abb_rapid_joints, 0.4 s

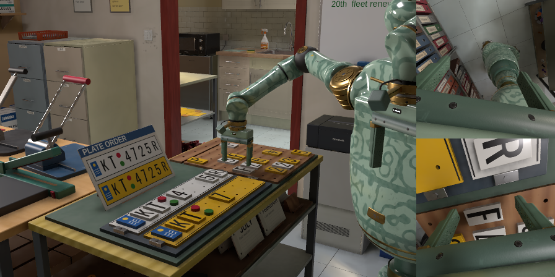R joints 57 109 -86 97 -98 65 -66, 229 -631 75, 1 1 -100, 56 -83 0, 91. L joints 138 59 -107 119 160 -121 100, 364 266 357, 0 0 -100, 0 -100 0, 110. Torso joints 373. Base. Camera 939 810 629, -37 -89 -28, -92 38 -1
T_ROB_R: MoveAbsJ [56.9,108.6,-86.3,97.0,-97.6,65.0,-66.4], vmax, fine, tool0;
T_ROB_R: g_MoveTo 90.9;
T_ROB_L: MoveAbsJ [138.3,59.0,-107.0,118.8,160.1,-120.8,99.8], vmax, fine, tool0;
T_ROB_L: g_MoveTo 110.0;
Set_torso [373.5];
Set_base [0.0,0.0,0.0];

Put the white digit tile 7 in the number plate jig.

T_ROB_R: MoveAbsJ [58.4,114.4,-97.6,92.1,-86.7,56.9,-80.0], vmax, fine, tool0;
T_ROB_L: MoveAbsJ [138.2,58.9,-107.0,118.8,159.9,-120.7,99.8], vmax, fine, tool0;
Set_base [0.0,-0.1,0.0];
